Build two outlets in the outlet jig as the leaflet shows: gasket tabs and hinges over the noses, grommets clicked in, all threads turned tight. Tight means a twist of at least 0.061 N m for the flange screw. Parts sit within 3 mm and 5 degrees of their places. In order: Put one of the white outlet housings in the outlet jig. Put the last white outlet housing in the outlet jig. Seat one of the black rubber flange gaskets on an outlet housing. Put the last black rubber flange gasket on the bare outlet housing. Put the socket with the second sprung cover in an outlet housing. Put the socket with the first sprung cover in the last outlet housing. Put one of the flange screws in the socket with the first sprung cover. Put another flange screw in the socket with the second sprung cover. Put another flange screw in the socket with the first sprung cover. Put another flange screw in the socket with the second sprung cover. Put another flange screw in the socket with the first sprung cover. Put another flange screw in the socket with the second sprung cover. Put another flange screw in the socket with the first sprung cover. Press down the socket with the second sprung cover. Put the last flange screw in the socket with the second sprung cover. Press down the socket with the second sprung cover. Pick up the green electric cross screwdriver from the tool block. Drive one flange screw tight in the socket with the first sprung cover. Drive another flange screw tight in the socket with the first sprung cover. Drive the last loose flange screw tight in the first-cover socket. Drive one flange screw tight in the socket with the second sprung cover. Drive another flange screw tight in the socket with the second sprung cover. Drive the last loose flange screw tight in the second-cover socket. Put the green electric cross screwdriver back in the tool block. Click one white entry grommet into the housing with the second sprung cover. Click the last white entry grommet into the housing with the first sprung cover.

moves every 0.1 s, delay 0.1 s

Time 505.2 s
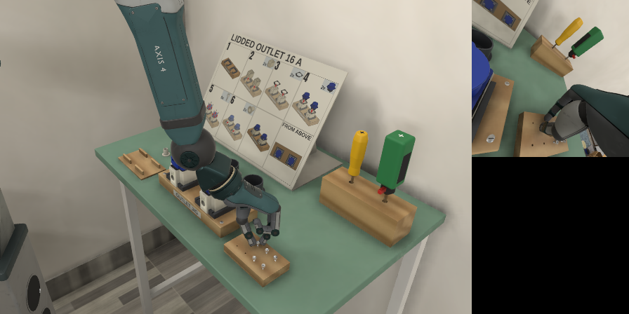C533 R520641400502599488600499509000t515537624i516556625m507544572e464505402

hold
R500498500
R500497500
R500494500
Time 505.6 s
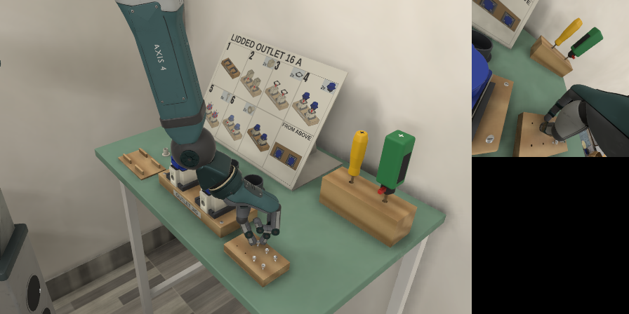C533 R520641400502599488600499509000t516537624i516556626m507544572e464504402

R499492500
R500487500
R501481500
R499472500
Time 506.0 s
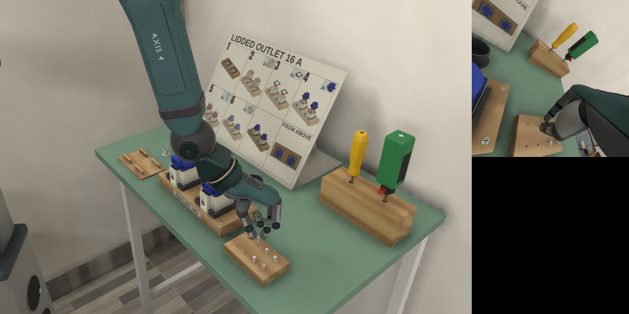C533 R520636400502599488600499509000t515537624i516556626m507544572e463501402

R498463502499499500500
R490459511496493499500
R480461523492486498500
R468475536488478496500
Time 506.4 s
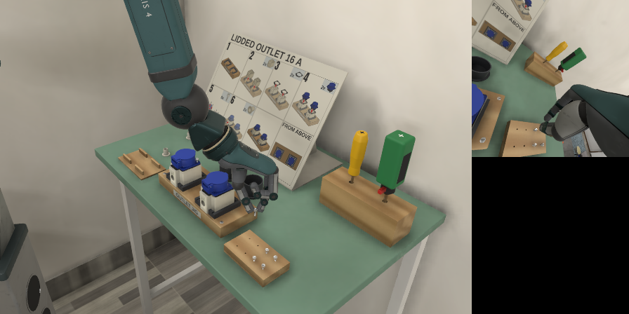C533 R517620403505599484599498516000t515537624i516556626m507544572e459487403

R459490544485472494500
R457499546484470493500
R458503545484470492500
R461505541485473492500
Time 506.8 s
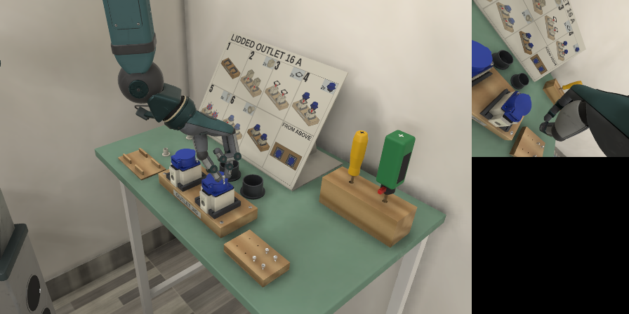C533 R500615420525592468583496555000t515537624i516556626m507544572e454478414

R466506535488477493500
R477511524491483495500
R488517513494490497500
R499518504497495498500
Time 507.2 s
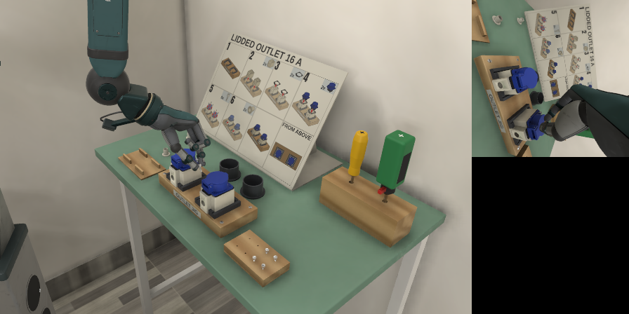C533 R488618431544582464562500578000t515537624i516556626m507544572e455483426

R504515499
R503508498499500500500
hold
R500500500
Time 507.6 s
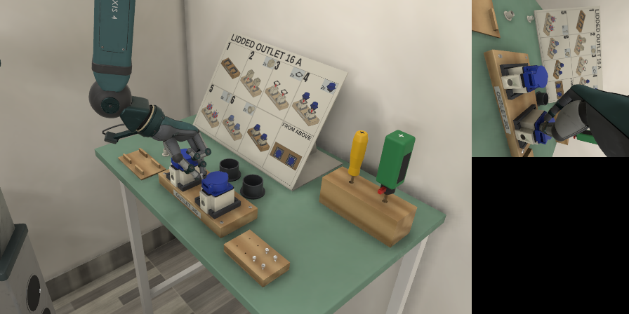C533 R489623431546581463560502580000t515537624i516556626m507544572e458490428

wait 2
R500502500
R500503500501501499500
R501503500
R501503500
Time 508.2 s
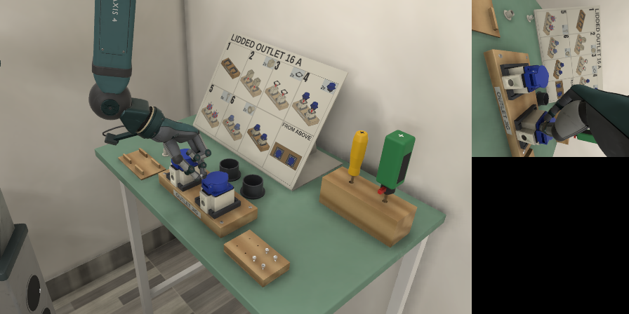C533 R489624431546581464561500579000t515537624i516556626m507544572e458491428

R501502499
R501502499
R501502499
R501501500
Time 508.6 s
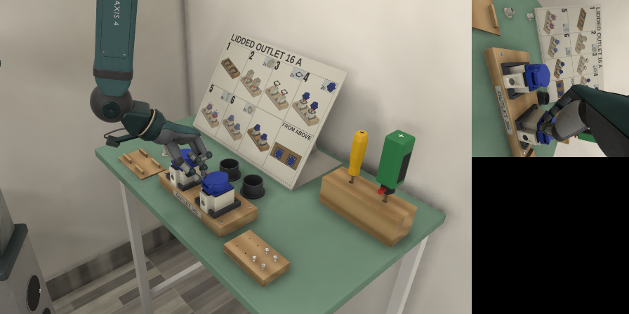C533 R489625431546581464561500579000t515537624i516556626m507544572e458492428

R501501500
hold
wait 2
Rt500501500i500499500
R500499500t500501500i500501500
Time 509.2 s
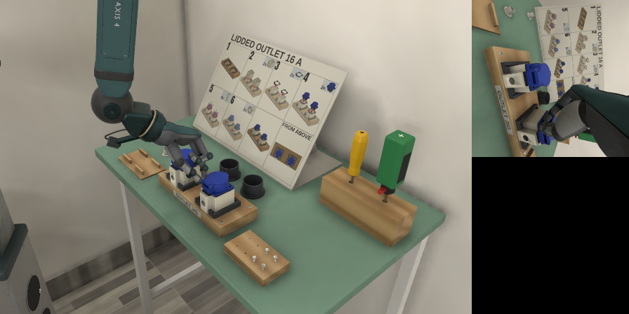C533 R490626431546581464561501579000t515537624i516556626m507544572e459493427

Rt500498500i500502500
Rt500497500i500503500
hold
Ri499503500m500500501
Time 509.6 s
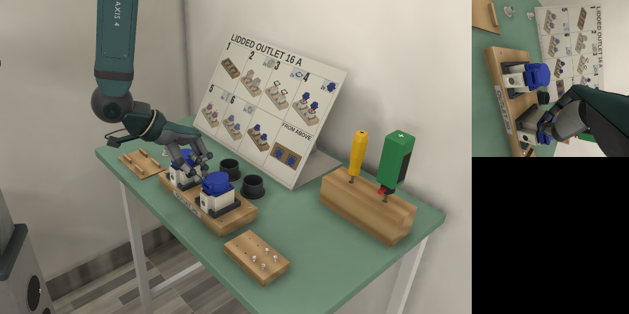C533 R490625431546581464561500579001t515535624i516558626m507544572e459492427

hold
Rm500500502
R499501500
R498502501
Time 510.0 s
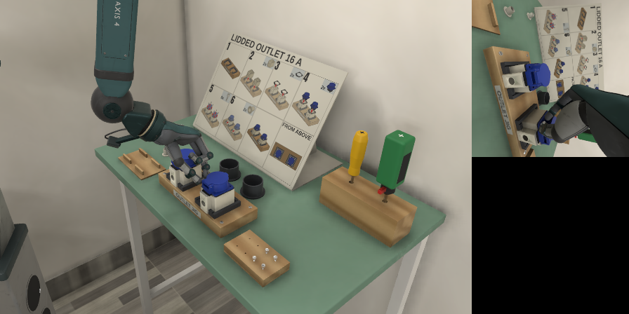C533 R490625431546581464561500579004t515534624i515560626m507544573e459492427

R498502501
R499501501
R499500501
hold
hold
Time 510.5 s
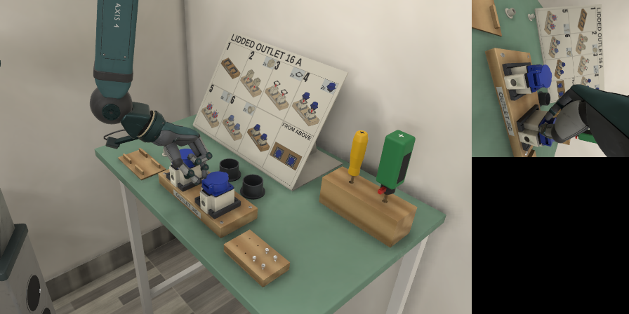C533 R489626431546581464561500579004t515534624i515561626m507544574e459493428

hold
Rt500505500i501494500
hold
Ri501493500
Rt500504500i501494499
Rt500504500
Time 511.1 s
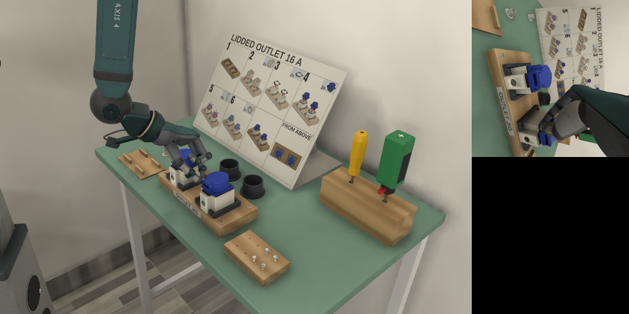C533 R489626432546581464561500579000t515538624i516555626m507544574e459493428

R499501500
R500501499t500501500
R501499498i500498500m499500499
R501499498
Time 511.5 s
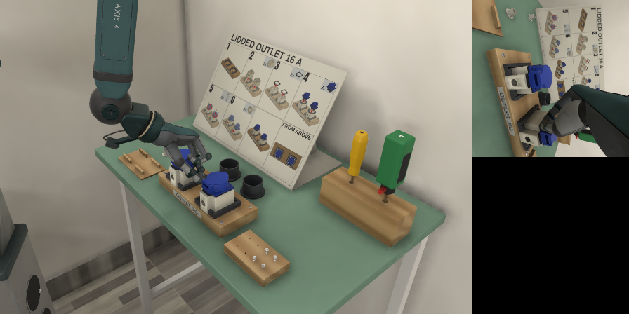C533 R489626431546581464561500579000t515540625i517552625m507544574e459493428

R501500498t500501499
Rt500502499i500497499
R501500499
R501500500500500500500
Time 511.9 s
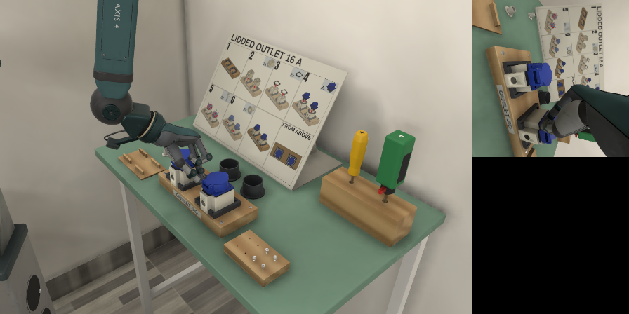C533 R489626431546581463561501579000t515540624i517551626m506544573e459493427

hold
R500499500
Rm500500499
R497494502t500501500i500499500
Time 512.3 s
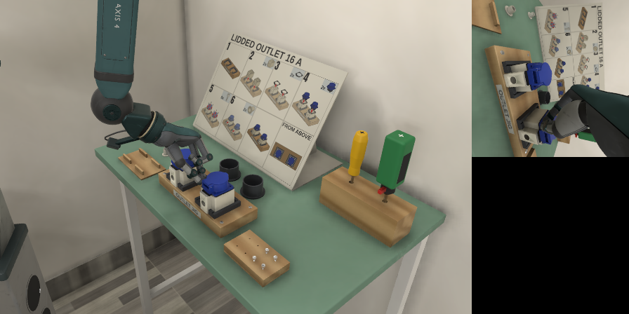C533 R490626431546581463561501579000t515539624i517551626m506544573e459493427

R491484507501499500500t500497500i500504500m500499500
R497479499505505502500t500493500i499510500m500500502
R513481480512518506500t500492500i499511500
R528486462519530508500i499509499
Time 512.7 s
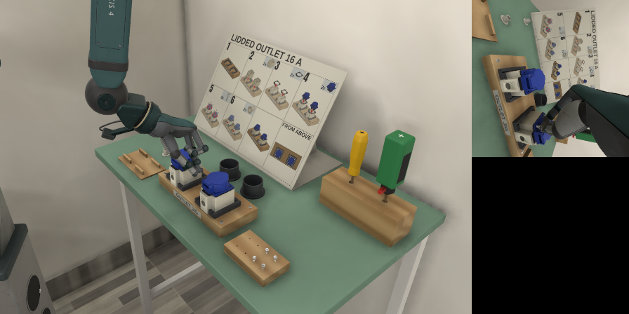C533 R488620431544583465563499577000t515537624i516554626m506543573e457487427

R535492451523537509500
R537496446525540508500
R537498444525541507500t500499500
R536501443524540506500
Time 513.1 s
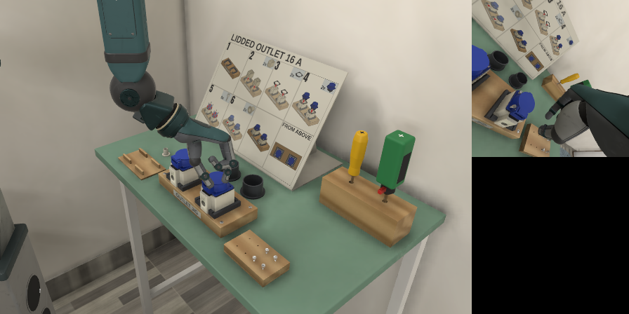C533 R501617413516596479594491532007t515531625i516562625m506544574e456480411

R533506445522538504500
R526516455517530502500
R516529470511519501500
R507536484505510500500
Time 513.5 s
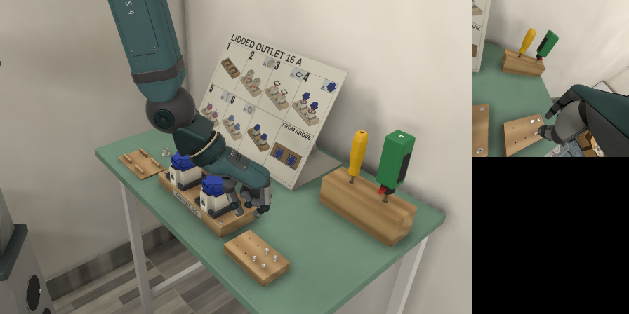C533 R515620393504600507597497476008t515531624i516562625m506544574e457485397

R502535493
R500529498
R499522499500500500500
R499514499
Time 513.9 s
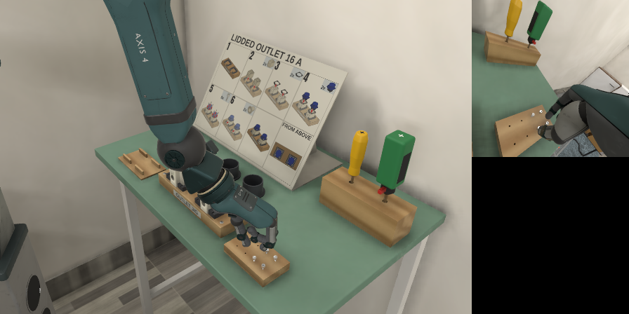C533 R518635389505599511595499467008t515531624i516562625m506544574e462499394

hold
R500501500
hold
hold
R500504500
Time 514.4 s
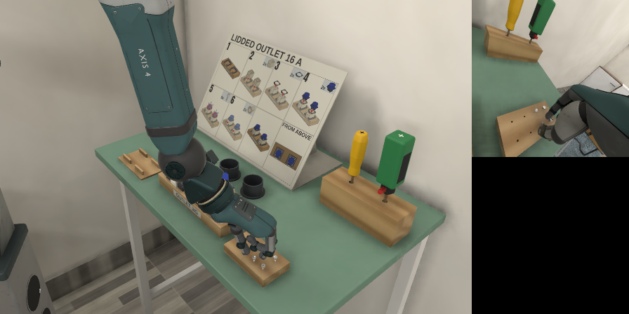C533 R518638389504599511594500467008t515531624i516562625m506544574e462502393

R499507501
R499506501
R500504500
hold
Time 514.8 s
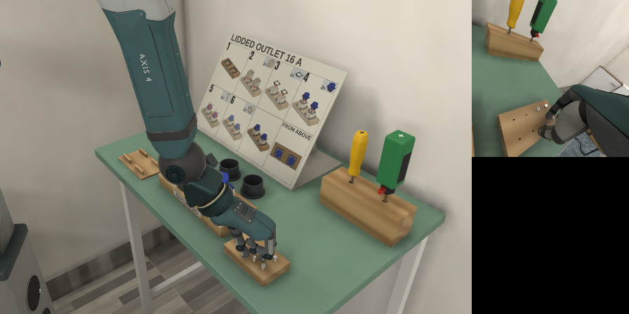C533 R517641389504599511595500467008t515531624i516562625m506544574e463504393

hold
hold
Rt500506500i500496500
hold
Ri500496500
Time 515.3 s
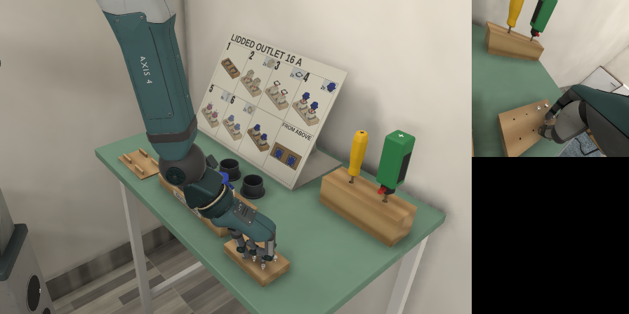C533 R517641389504599511594500467005t515533625i516561625m506544574e463505393

Ri500499500
Ri500499500m500499499
Rt500501500i500499500m500499500
Rm500500499
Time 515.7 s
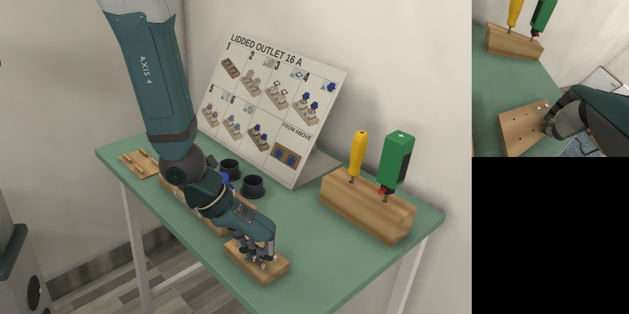C533 R518641389504599511594500467000t515536625i516558625m506544574e463505393

Rt500502500
Ri500499500
Rt500502499
Ri500498499
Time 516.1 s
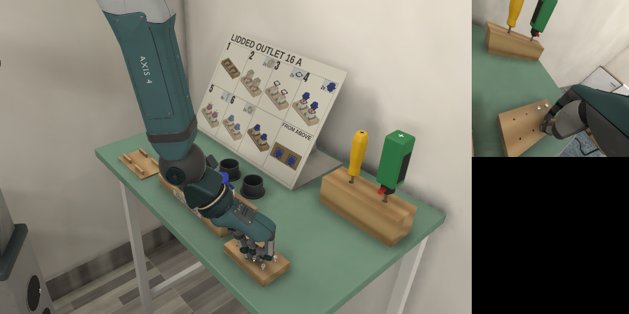C533 R517641389504599511594500467000t515537625i516558626m506544573e463505393

Rm500500499
hold
Rt500502500i500499500
hold
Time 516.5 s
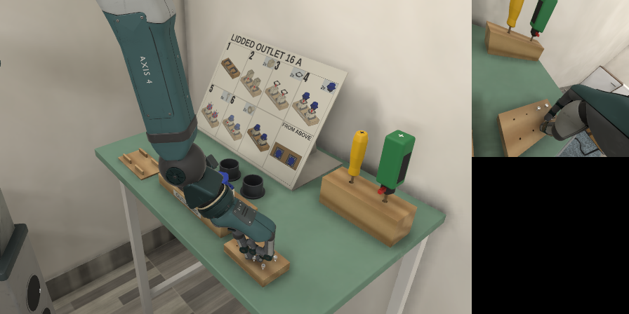C533 R518641389504599511594500467000t515537624i516557625m506544573e463505393

R500498500
R500497500
R500496500
R499494500
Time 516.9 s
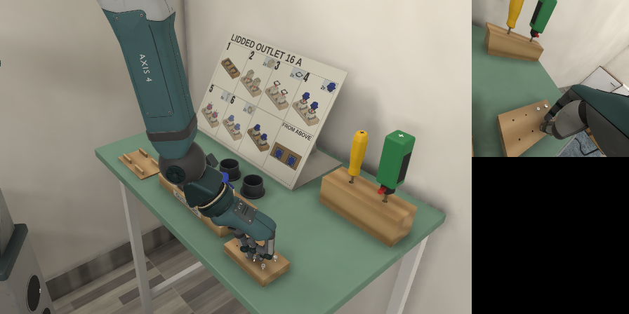C533 R518640389504599511594500467000t515538625i516558625m506544572e463504393

R499489500
R500484500
R500475500
R500464500
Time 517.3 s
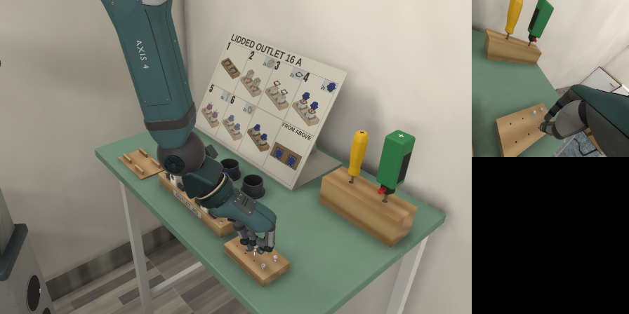C533 R517634389505599511594499467000t515538625i516558625m506544572e462500393

R494458509498496499500
R483459524495490498500
R473469539493485497500
R466485550491480496500
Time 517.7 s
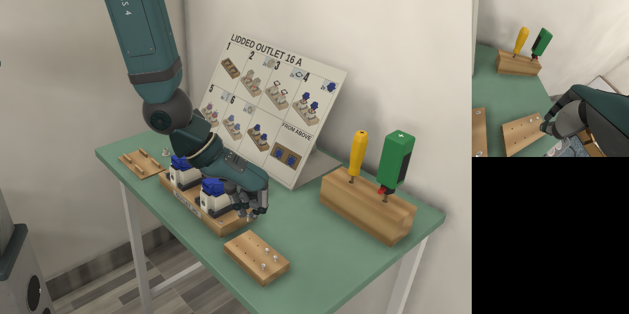C533 R512617396506600507597495477000t515538625i516558625m506544572e457483397

R462496555490477495500
R461501557490476494500
R460502557490475494500
R459502557490474494500
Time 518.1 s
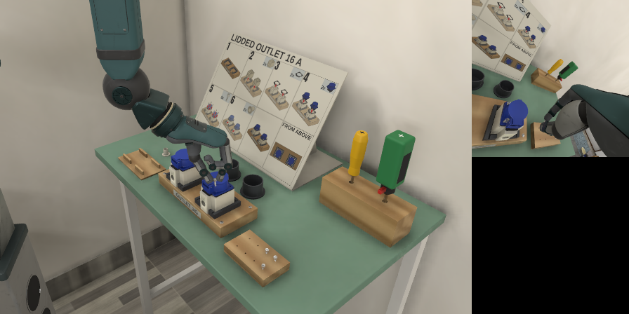C533 R496614417515599495598486513000t515538625i516558625m506544572e455478410

R458503557490473493500
R458503556491473492500
R461503552492474492500
R464504546493476492500
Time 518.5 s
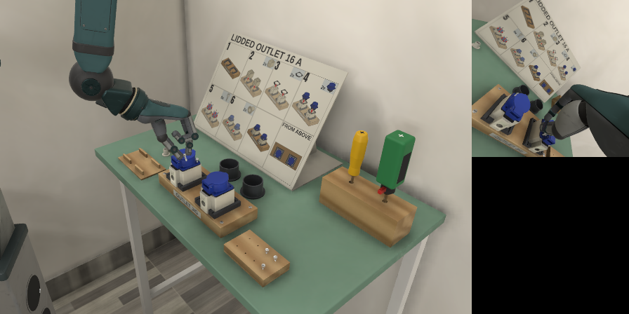C533 R478615440529595490583480552000t515538625i516558625m506544572e454481428

R472507537495481493500
R482513526497487495500
R492517515498492497500
R501518505498497499500
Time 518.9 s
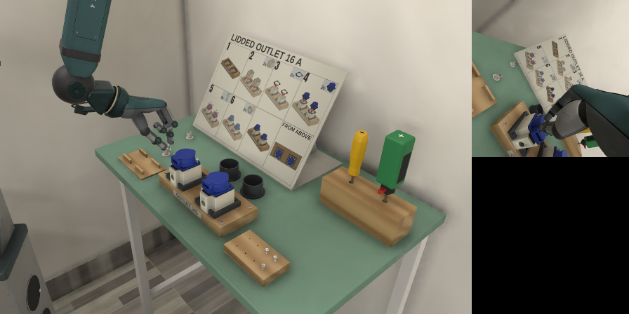C533 R468619453541591491565478573000t515538625i516558625m506544572e451489443

R503514501
R502506500
hold
hold
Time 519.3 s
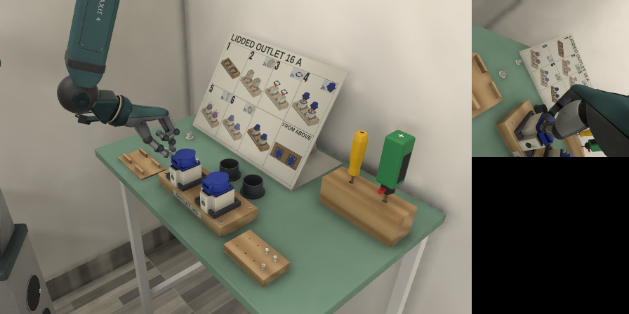C533 R469623453541591491564479574000t515538625i516558625m506544572e453495445

hold
R501501501495496500500
R501503501491493500500
R501503501494495501500
R501503500498499501500
